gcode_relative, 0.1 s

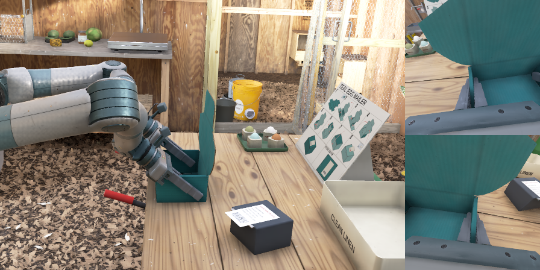R 693 -122 876, 77 -5 -64, -6 -100 0, 9. L 704 78 894, 76 -5 -64, -6 -100 0, 9. Base. Camera 443 -1368 1510, 19 92 -33, 98 -19 5

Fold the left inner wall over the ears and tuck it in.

T1 G91 G1 X-0.5 Y0.6 Z0.5 A0.1 B0.2 C0.3 S7.7
T2 G91 G1 X0.0 Y0.1 Z-1.7 A-0.1 B0.0 C0.1 S7.4
